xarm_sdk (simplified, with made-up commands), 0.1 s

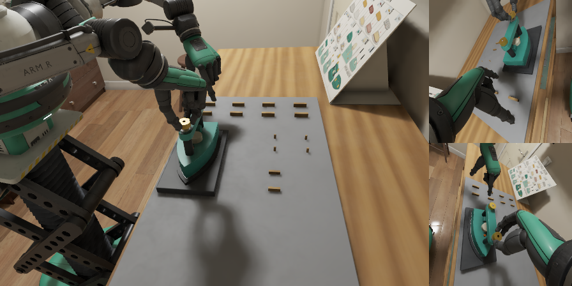R 447 -43 149, 1 3 -100, 49 87 3, 16, tips 15 30 124, 24 62 125, 6 60 125, -10 43 56, -22 42 51. L 425 199 92, 0 -1 -100, -68 73 -1, 72, tips 15 12 123, 15 -105 124, 6 -44 75, -10 -40 66, -22 -39 60. Base. Camera 615 -492 442, -19 78 -60, 98 18 -9
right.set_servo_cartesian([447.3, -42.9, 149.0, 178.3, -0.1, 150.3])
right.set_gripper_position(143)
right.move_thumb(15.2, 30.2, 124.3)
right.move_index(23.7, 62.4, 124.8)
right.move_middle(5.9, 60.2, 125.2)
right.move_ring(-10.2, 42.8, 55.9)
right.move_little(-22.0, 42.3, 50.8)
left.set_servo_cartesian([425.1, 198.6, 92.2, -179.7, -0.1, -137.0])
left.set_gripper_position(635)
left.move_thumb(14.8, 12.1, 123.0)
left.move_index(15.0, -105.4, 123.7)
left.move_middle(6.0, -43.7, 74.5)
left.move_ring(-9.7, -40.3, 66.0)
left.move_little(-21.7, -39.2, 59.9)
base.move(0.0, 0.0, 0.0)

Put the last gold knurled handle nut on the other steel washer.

right.set_servo_cartesian([447.3, -42.0, 145.3, 180.2, -0.3, 144.8])
right.set_gripper_position(14)
right.move_thumb(16.3, 45.2, 120.0)
right.move_index(22.3, 54.9, 122.3)
right.move_middle(5.4, 52.8, 122.2)
right.move_ring(-10.6, 42.3, 55.7)
right.move_little(-21.4, 41.5, 51.5)
left.set_servo_cartesian([426.1, 197.3, 103.1, -179.8, -3.8, -133.8])
left.set_gripper_position(515)
left.move_thumb(14.8, 3.0, 124.5)
left.move_index(15.0, -90.3, 125.4)
left.move_middle(6.2, -43.9, 75.3)
left.move_ring(-9.8, -40.8, 65.2)
left.move_little(-21.5, -39.2, 60.0)
base.move(0.1, -0.1, 0.0)
